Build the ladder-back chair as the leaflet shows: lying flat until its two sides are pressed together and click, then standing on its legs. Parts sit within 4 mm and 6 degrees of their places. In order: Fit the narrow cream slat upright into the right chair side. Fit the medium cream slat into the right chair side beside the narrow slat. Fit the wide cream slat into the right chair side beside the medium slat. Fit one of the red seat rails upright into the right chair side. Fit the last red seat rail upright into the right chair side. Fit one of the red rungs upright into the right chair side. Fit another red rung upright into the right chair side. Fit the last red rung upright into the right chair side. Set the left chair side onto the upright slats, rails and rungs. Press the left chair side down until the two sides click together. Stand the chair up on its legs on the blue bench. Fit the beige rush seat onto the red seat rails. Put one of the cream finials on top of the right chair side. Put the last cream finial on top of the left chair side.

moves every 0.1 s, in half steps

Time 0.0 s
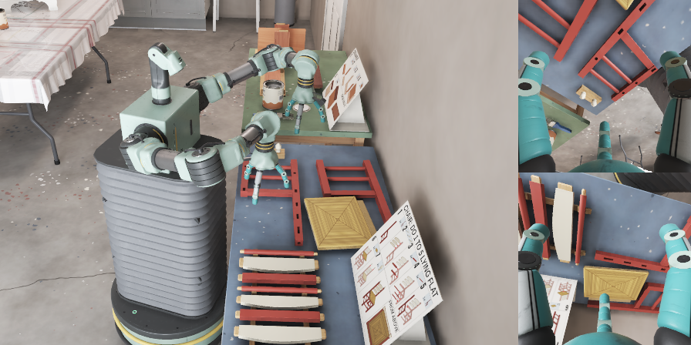C535 R508754600500600500533500595142t500418647i571541647m429541647e466698544 L548739690500600500468500405142t500582647i571459647m429459647e519699751

R497498500 L497498500
R497494500 L497492500
R497482500e501486501 L497482500e503486494
R497464500e501470501 L497464500e503468494
R497446500e501454501 L497448497e503452494
R497438500e501446501 L496438498e502444493
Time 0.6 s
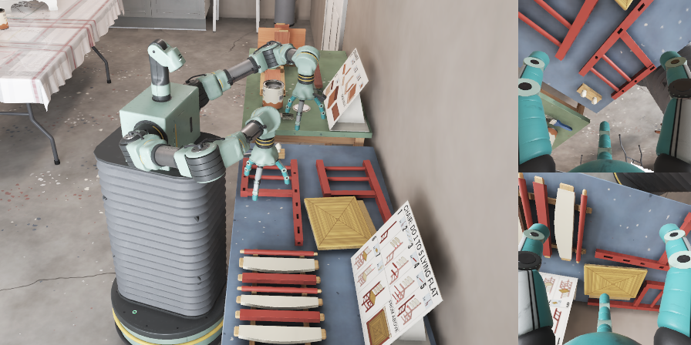C535 R508749600499600500533500595142t500418647i571541647m429541647e466693544 L548734690500600500467500405142t500582647i571459647m429459647e519695751

R499442499e501448501 L496440498e503446494
R499444499e501448501 L497444500e503448494
R497446500e501450501 L499446499e503450494
R497448500e501452501 L499448499e503452494
R497450500e503456500 L497448500e502452496
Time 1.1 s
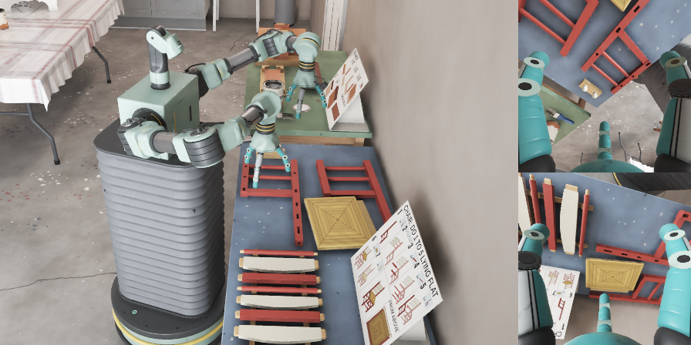C535 R508737600500600500533500595142t500418647i571541647m429541647e465681545 L548722690500600500468500405142t500582647i571459647m429459647e518683751

R497452500e503456500 L497450500e503454497
R497452500e503454500 L497452500e503454497
R497460500e504458499 L497460500e506460497
R497474500e504472499 L497474500e504472499
hold
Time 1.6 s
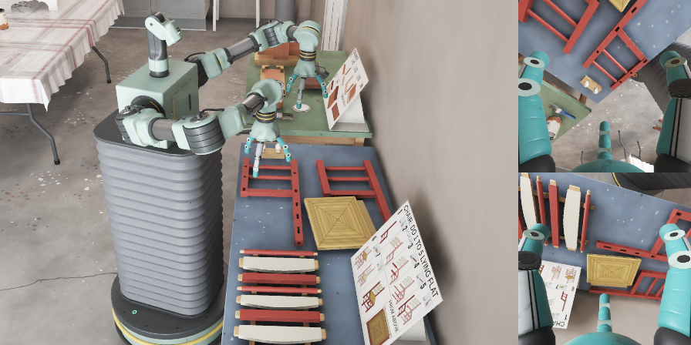C535 R508727600500600500533500595142t500418647i571541647m429541647e466671544 L548712690500600500468500405142t500582647i571459647m429459647e519673751

hold
hold
hold
hold
hold
B498499503
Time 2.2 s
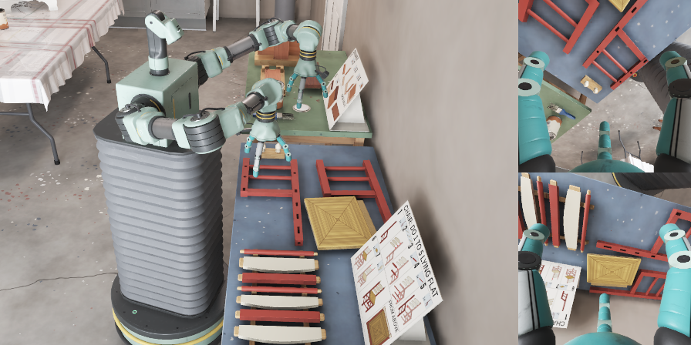C535 R508727600499600500533500595142t500418647i571541647m429541647e466671544 L548713690500600500468500405142t500582647i571459647m429459647e519673751

B494496512
B489492523
B484489534
B479485544
R493496498 B474481553
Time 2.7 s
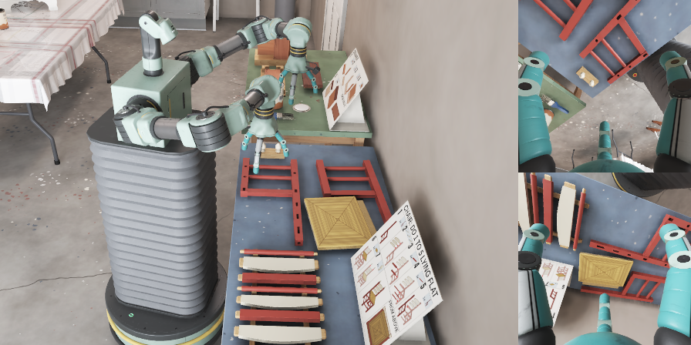C535 R507727607499600500524500597142t500418647i571541647m429541647e469671547 L538713700500600500476500403142t500582647i571459647m429459647e502673758

B470478562
B467476569
B465474575
B463472579
B461471582
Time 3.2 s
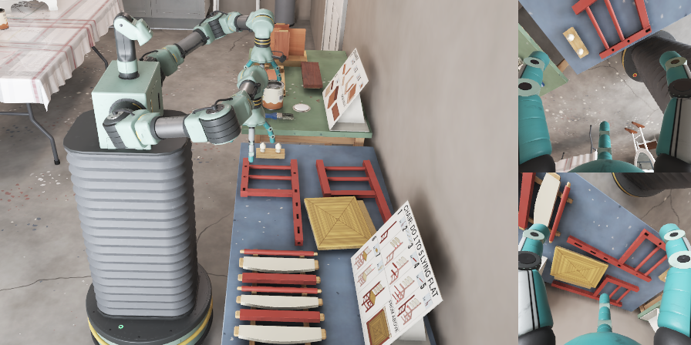C535 R497727625499600500499500600142t500418647i571541647m429541647e476671557 L504713722500600500502500400142t500582647i571459647m429459647e456673770

B461470583
B461470583
B462471581
B463473577
B466475572
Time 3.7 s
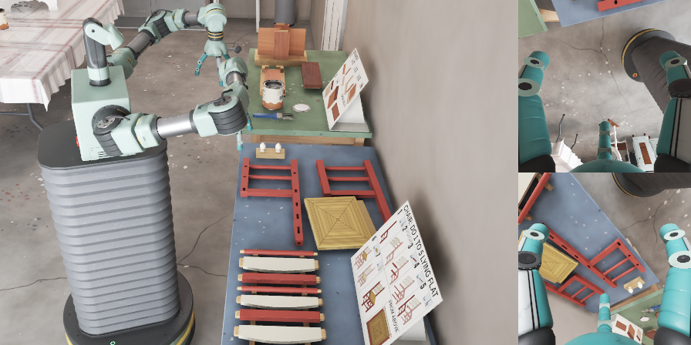C535 R481727640500600500470500595142t500418647i571541647m429541647e481671570 L459712736500600500531500405142t500582647i571459647m429459647e400673767

B469477566
B472479558
B476483549
B481487540
B486490529
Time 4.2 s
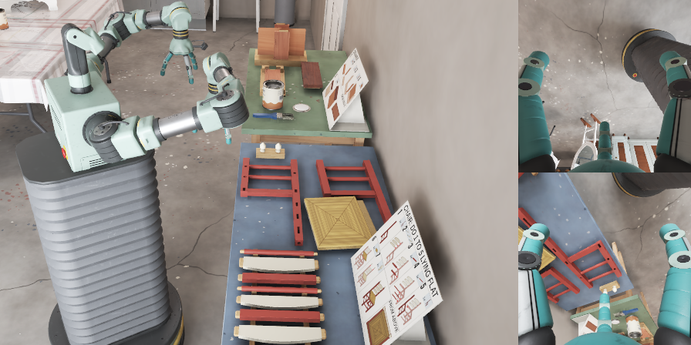C535 R468727648500600500451500587142t500418647i571541647m429541647e482671580 L428712737500600500549500413142t500582647i571459647m429459647e363673757

B491494518
hold
hold
hold
hold
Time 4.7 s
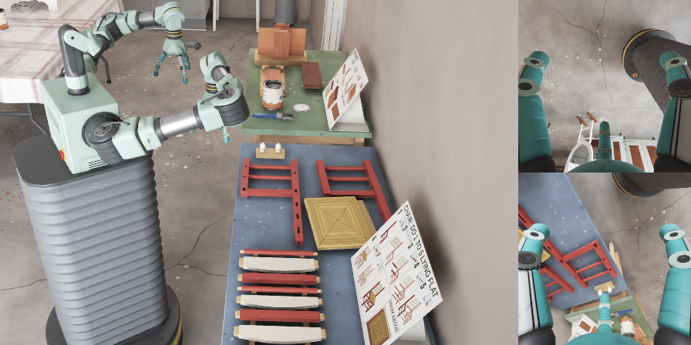C535 R467728650499600500448500586142t500418647i571541647m429541647e482671581 L423713738500600500552500414142t500582647i571459647m429459647e357673754

hold
hold
hold
R497500500501498501500
R494502500501496504500
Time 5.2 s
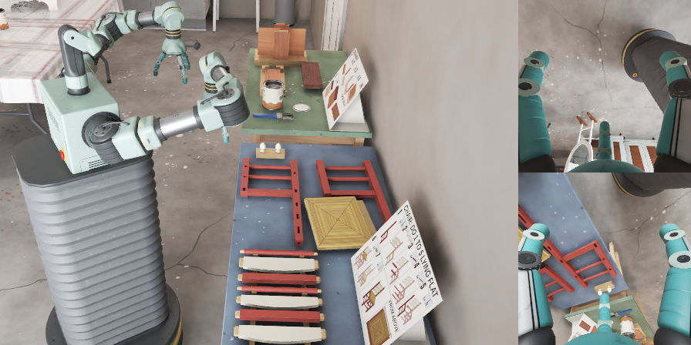C535 R466727650499600500448500586142t500418647i571541647m429541647e482671581 L423712737500600500552500414142t500582647i571459647m429459647e357673754

R487504501503492509500
R482504501504490513500
R476506501507486516500e504514496
R472506502508484520500e506518494
R467506503509482524500e507524493
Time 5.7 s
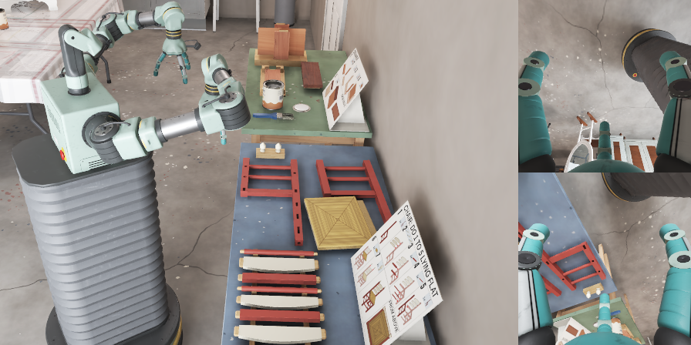C535 R462729651490599503442492581142t500418647i571541647m429541647e483674580 L423713738500600500552500414142t500582647i571459647m429459647e357673754

R462506506513480529500e509530492
R459504509516478532500e509532489
R454500510520476533500e509536486
R450496511523476536500e509538486
R449492513529476539500e509544483
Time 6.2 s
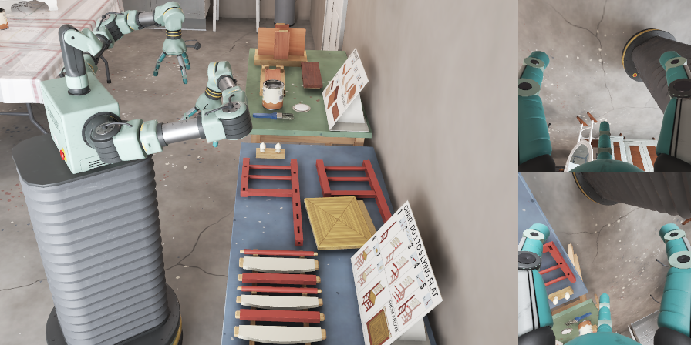C535 R452730654466593512434467568142t500418647i571541647m429541647e484681578 L423713738500600500552500414142t500582647i571459647m429459647e357673754

R447484514531476542500e509546480
R449478516536478543500e508548479
R451470519541480544500e506548478
R457462522546484545500e505550476
R464452523550488547500e503552475
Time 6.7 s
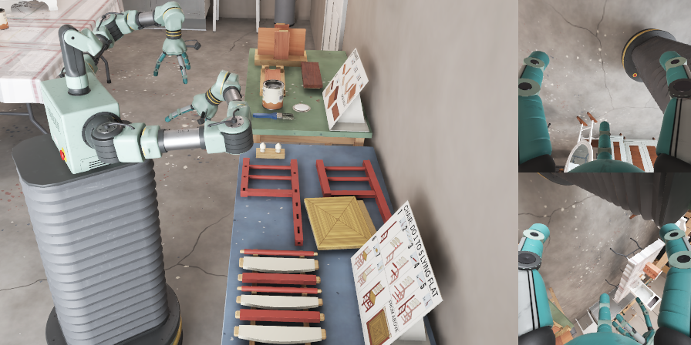C535 R441724659436572528441431542142t500418647i571541647m429541647e486690573 L423713738500600500552500414142t500582647i571459647m429459647e357673754

R475446523553494547500e504560472
R487438524557502545500e501562469
R501432524560510545500e498558466
R515432524558516544500e495562463
R535430525558524541500e494558464
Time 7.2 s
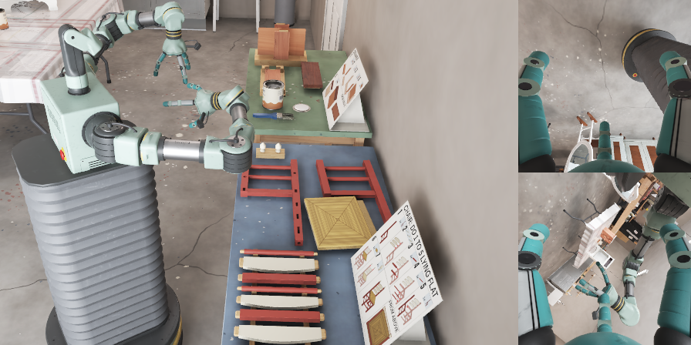C535 R438710665419530551469405506142t500418647i571541647m429541647e486702565 L423713738500600500552500414142t500582647i571459647m429459647e357673754

R556432524557534540500e491558464
R576440522553542538500e488558459
R594446515547550535500e486556459
R612460510540556531500e483556456
R627476503533562529500e480556453
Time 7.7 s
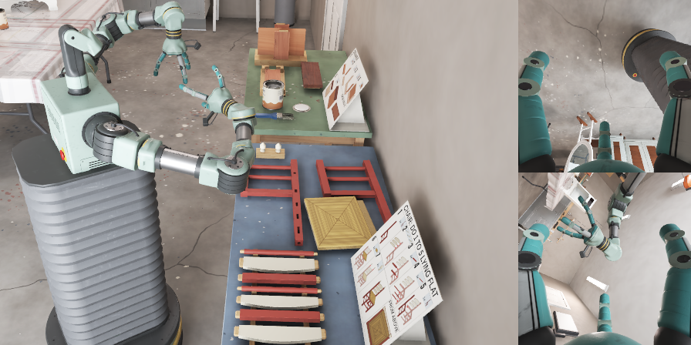C535 R456696671438485577491404474142t500418647i571541647m429541647e483714556 L423712737500600500552500414142t500582647i571459647m429459647e357673754

R640496497525566526500e479552454
R647516487515570524500e476548454 L499498499
R652538477504570521500e473544451
R649562466494570520500e472540450
R644584454484566518500e470538451
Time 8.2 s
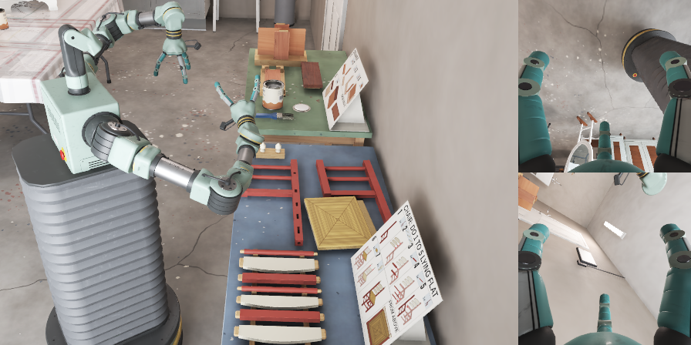C535 R490700668488470595491406468142t500418647i571541647m429541647e477724544 L423712737500600500552500414142t500582647i571459647m429459647e357673754

R633604445474562519500e469534450
R619618437466556519500e467530451
R599630428460550519500e469524453
R583640419454542519500e467522454
R560648412449534518500
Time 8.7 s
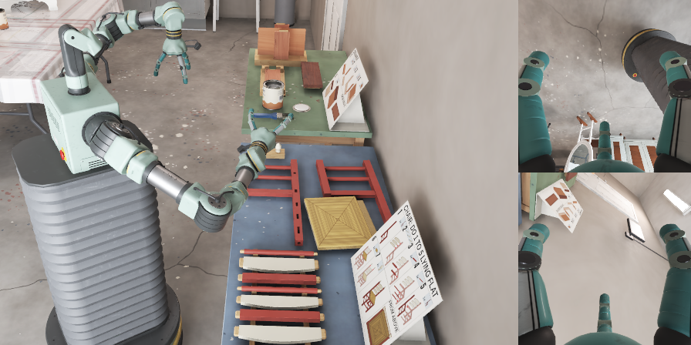C535 R518727653531495595496400496142t500418647i571541647m429541647e470729533 L423713737500600500552500414142t500582647i571459647m429459647e357673754

R544654404443526518500e469512455
R537656388434520518500e469502453
R533644375432514515500e474494458
R536626364430510511500e478488463
R540604357432506507500e484482468
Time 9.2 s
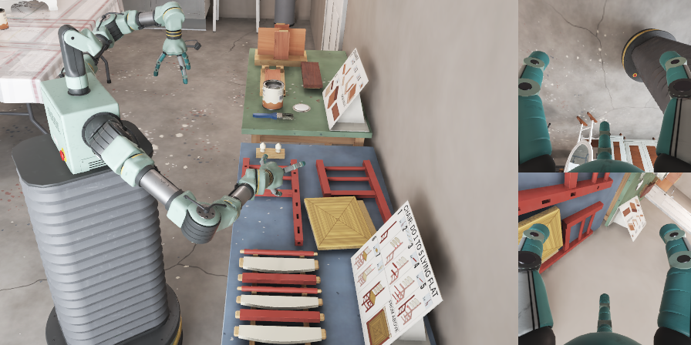C535 R527762628542543580511410542142t500418647i571541647m429541647e462730522 L423713737500600500552500414142t500582647i571459647m429459647e357673754

R542584353435504507500e488482476
R536566350438502507500e491480479
R529552348440500510500e491484481
R521540351443498510500e492484483
R511530355449496513500e496482487
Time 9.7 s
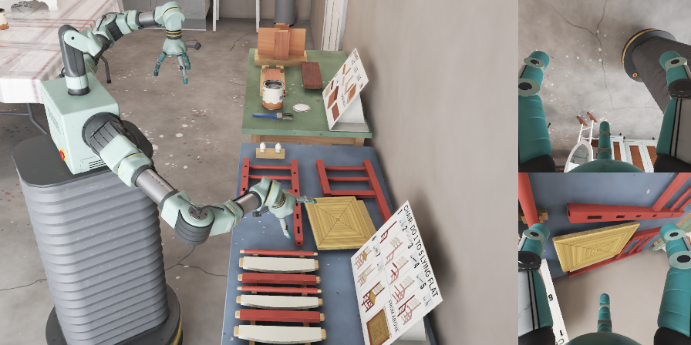C535 R534779594539577551516440578142t500418647i571541647m429541647e459725516 L423713737500600500552500414142t500582647i571459647m429459647e357673754

R502522360453494514500e493486487
R494512365457492516500e495486489
R488506374460490516500e495486489
R483500384464490517500e496484490
R480494392467490518500e499484493
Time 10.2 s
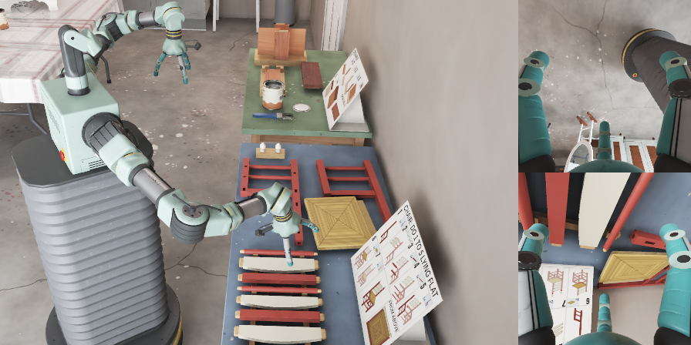C535 R532783564526593526516469594142t500418647i571541647m429541647e457720512 L423713737500600500552500414142t500582647i571459647m429459647e357673754

R479490399471490516500e496488493
R477486406474488516500e497490494
R475486416480488516500e499492496
R475484424481490515500e499492496
R478484433483490514500e497496497
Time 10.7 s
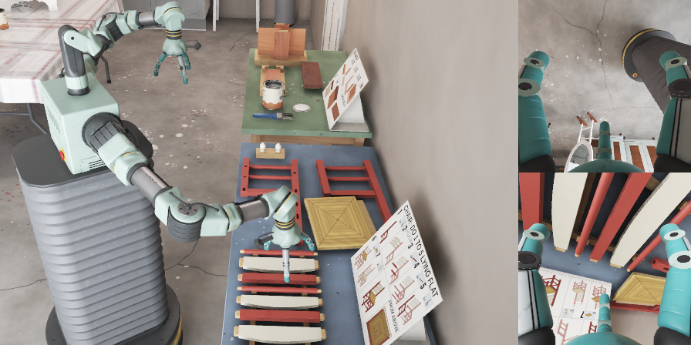C535 R527781543512599510511489599142t500418647i571541647m429541647e455716509 L423712737500600500552500414142t500582647i571459647m429459647e357673754

R477484441485490514500
R480484450488492511500
R481484457490494510500
R483486464491494508500
R487488471
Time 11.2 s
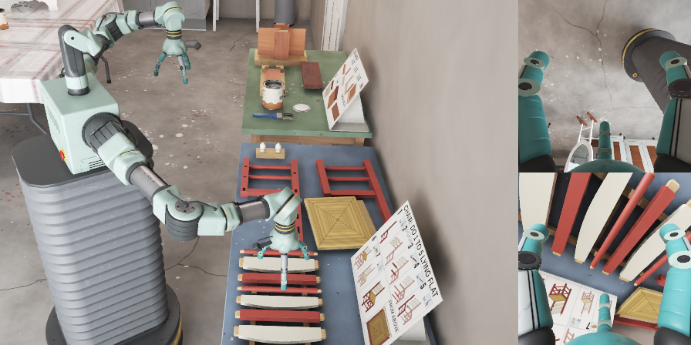C535 R523778532503600502505498600142t500418647i571541647m429541647e454714508 L423712737500600500552500414142t500582647i571459647m429459647e357673754

R489490480496496504500
R493492487497498503500
R494494494
hold
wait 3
R496494501
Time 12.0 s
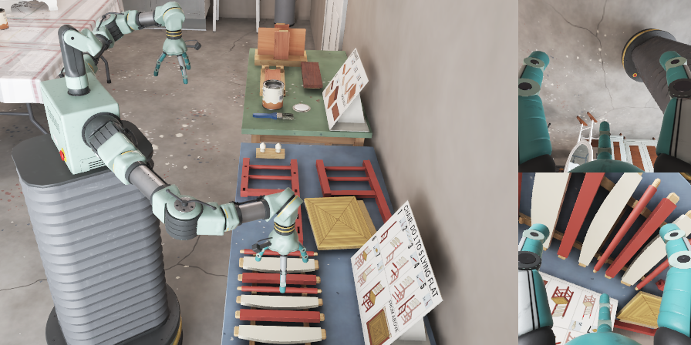C535 R522777529500600500503500600142t500418647i571541647m429541647e454713507 L423712737500600500552500414142t500582647i571459647m429459647e357673754

R494494500
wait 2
R496496501
hold
Rt500501500i499500500m501500500 Lt500499500i499500500m501500500
R497502500t500509500i492496500m508496500 L486510508500490500500t500491500i492505500m508505500
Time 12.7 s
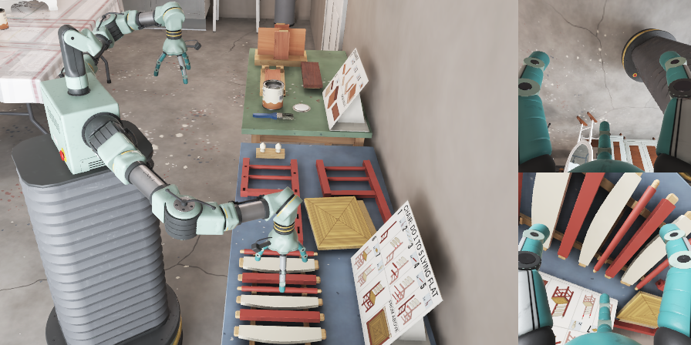C535 R521777529500600500503500600142t500419647i570541647m430541647e454712507 L423713737500600500552500414142t500581647i570459647m430459647e357673754

R497510500t500512500i490494500m510494500 L470530520500476500500t500488500i490506500m510506500
R497516500t500511500i491494500m509494500 L454548530500464500500t500489500i490506500m510506500
R496518501t500508499i491495499m509495499 L445554535500460500500t500492500i491505500m509505500
R494518500t500506500i491495500m509495500 L444556537500458500500t500494500i490506500m510506500
R496520498t500505500i491495500m510495500 L447554537500458500500t500495500i490506500m510506500
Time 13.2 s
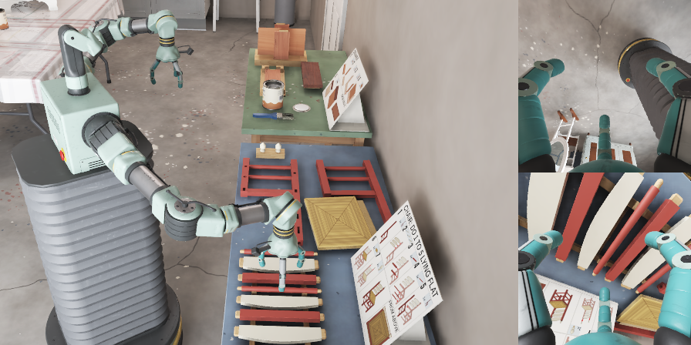C535 R521781529500600500503500600111t500435647i554531647m446531647e454714508 L414723744500600500573500432111t500565647i554469647m446469647e348680758

R497522497t500506500i490494500m510494500 L448554535500458500500t500495500i490505500m510505500
R499522499t500507500i490494500m510494500 L448554535500458500500t500493500i490506500m510506500
R497522500t500508500i490494500m510494500 L448556535500458500500t500492500i490506500m510506500
R497520500t500508500i491495500m509495500 L445556535500458500500t500492500i490506500m510506500
R497520500t500508500i496498500m504497500e503524509 L445556535500458500500t500491500i490506500m510506500
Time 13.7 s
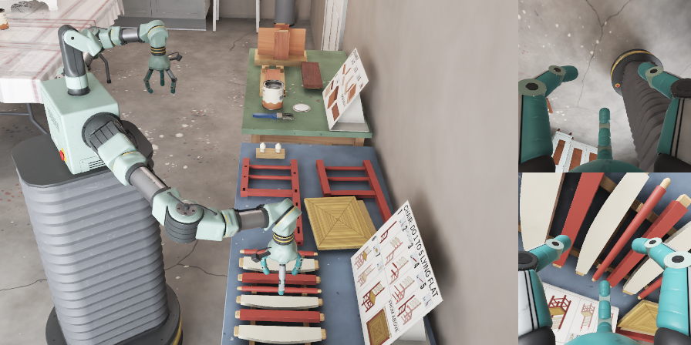C535 R521786528500600500503500600082t500446647i540523647m460523647e454716508 L403736752500600500591500458081t500555647i539477647m461477647e335689760

R497520500t500508500i496498500m503498500 L445556535500456500500t500491500i490506500m510506500
R496520498t500508500i498499500 L448556535500458500500t500492500i495503500m505503500
R496520498t500502500i493496499m507496499 L448554535500458500500t500489500i495503500m505503500
R499520499t500513498i480488495m520489495 L448554535500458500500t500488500
R499520499t500505499i495497499m506497499 L447554534500458500500t500496499i493504498m507504498
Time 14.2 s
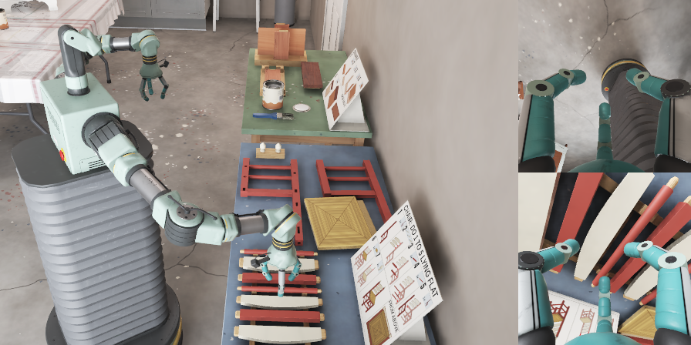C535 R521791528500600500503500600054t500459646i528516645m472516645e454720509 L392749760500600499599500490057t500538647i531483647m469483647e323696759

R499520499t500501500i506503501m494503501 L457544527503466500500t500487496i481511493m519511493
R496520498 L474524516t500495499i495503499m505503499
R496516498 Lt500486497i489506496m511506496
Lt500503502i511494503m489494503
R500502500m499501500
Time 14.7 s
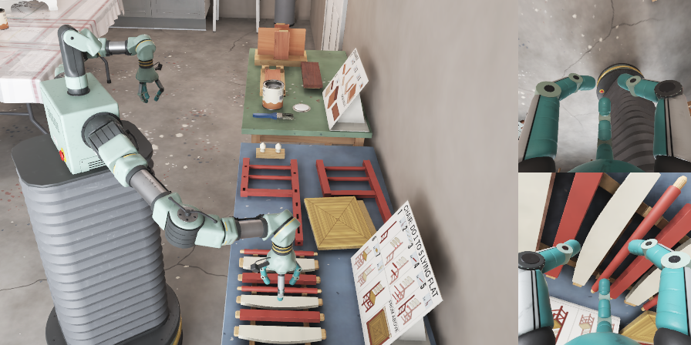C535 R521795528500600500503500600071t500456646i537521647m463521647e454722510 L388753763500600500600500502038t500530645i522487644m478487644e318699758

hold
hold
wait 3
L496496498
hold
hold
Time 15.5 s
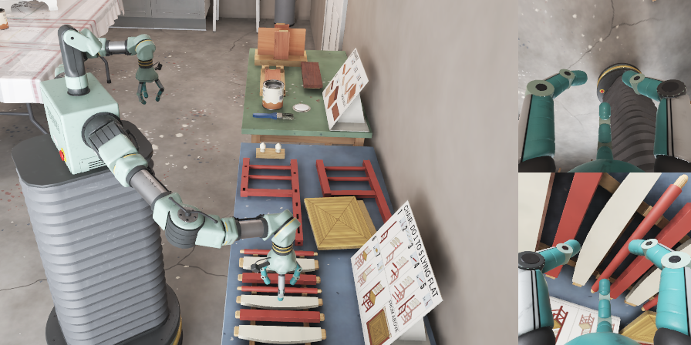C535 R521795528500600500503500600071t500456646i538522647m462522647e454722510 L388753763500600501600500502053t500534647i530483646m470483646e318699758

hold
R497502500
R497524497
R497550497
R497558497
R499552499
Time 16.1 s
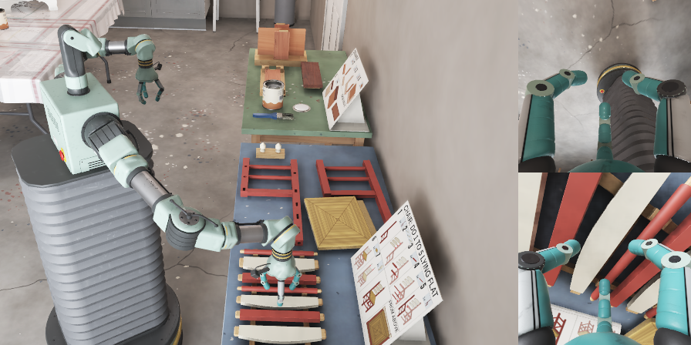C535 R521802528500600500503500600071t500456646i538522647m462522647e454726512 L388753763500600500600500502053t500534647i530483646m470483646e318699758

R499540499
R497534500500502500500
R497520500
R497508500
hold
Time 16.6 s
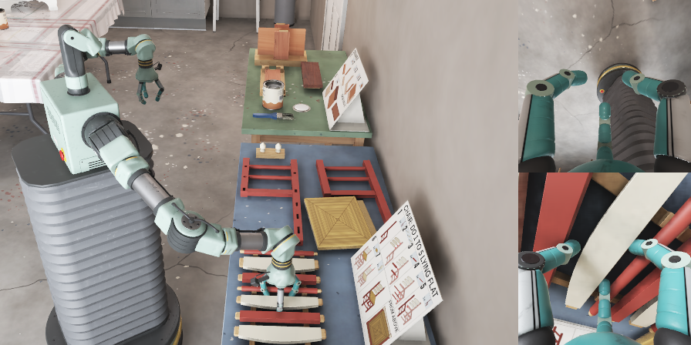C535 R521809528500600500504500600071t500457646i538522647m462522647e455731514 L388753763500600500600500502053t500534647i530483646m470483646e318699758

hold
hold
Rt500508500i493496500m507496500
Rt500512500i490494500m510494500
Rt500512500i489494500m510494500
Rt500505498i494496498m506496498
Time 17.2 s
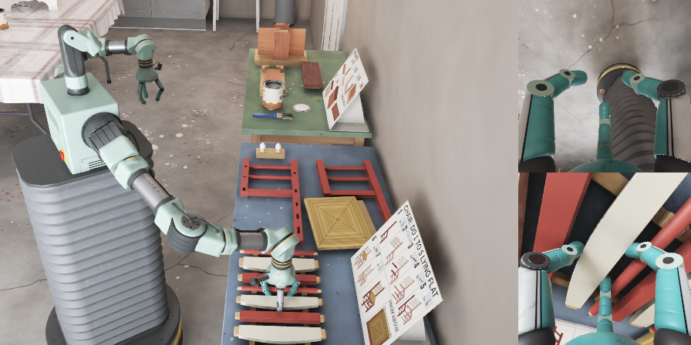C535 R521809528500600500504500600058t500462648i530520647m469520647e455731514 L388753763500600500600500502053t500534647i530483646m470483646e318699758

Rt500517494i482487492m519487492
Rt500529488i470479483m531479483
Rt500533486i470478482m530478482
Rt500538483i478477485m521477485
Rt500536485i490477491m509477492
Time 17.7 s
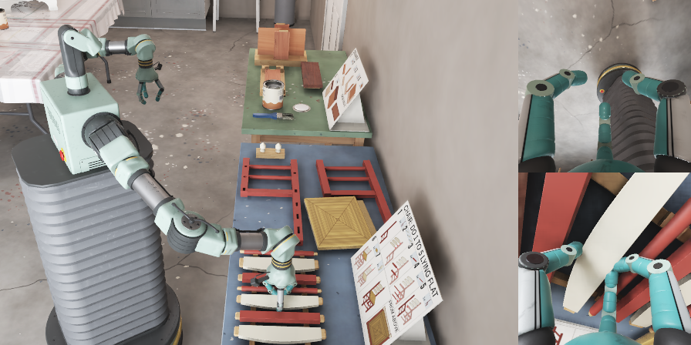C535 R521809528500600500504500600034t500461647i508516639m492516639e455731514 L388753763500600500600500502053t500534647i530483646m470483646e318699758

Ri487481490m513481490
Ri486481489
hold
hold
R497464500
R499430501499500499500
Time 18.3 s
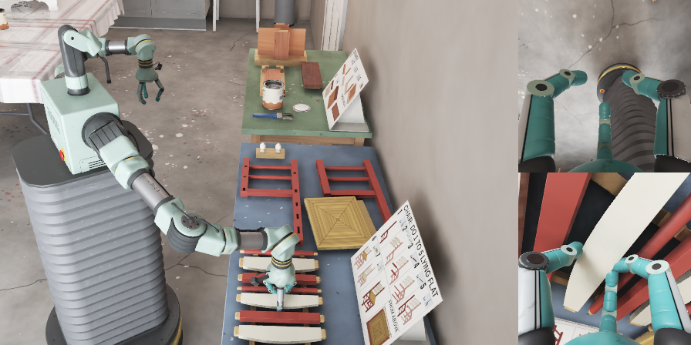C535 R521807528500600500504500600034t500462647i507516639m493516640e455730514 L388753763499600500600501502053t500534647i530483646m470483646e318699758

R501408510497500489500
R501410524499500476500
R503422541500500459500
R506430558499498446500
R507438571499498438500
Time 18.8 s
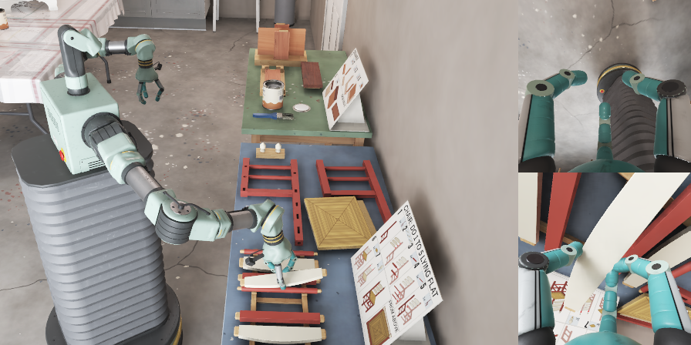C535 R524789535526597497504502600033t500462647i507516639m493516639e450714504 L388753763500600501600500502053t500534647i530483646m470483646e318699758

R507440577500498434500
R508442578502498432500
R508444578502498432500
R509446577502498432500
R509448579502498432500 L499498499
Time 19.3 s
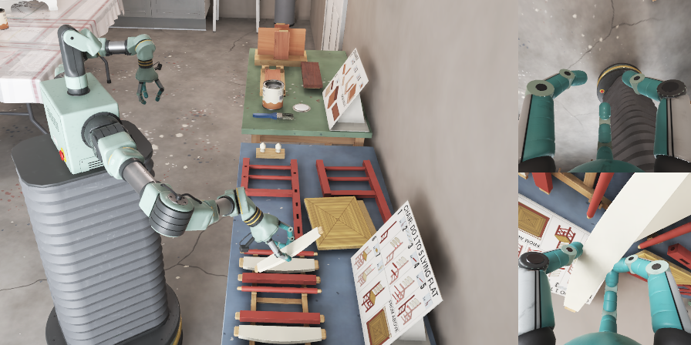C535 R527777552570572497503501600033t500462647i507516639m493516639e448706501 L388753763500600500600500502053t500534647i530483646m470483646e318699758

R510452589502498435500
R510460604500500442500
R510474620500500450500
R508486636500500456500
R505496647500500462500
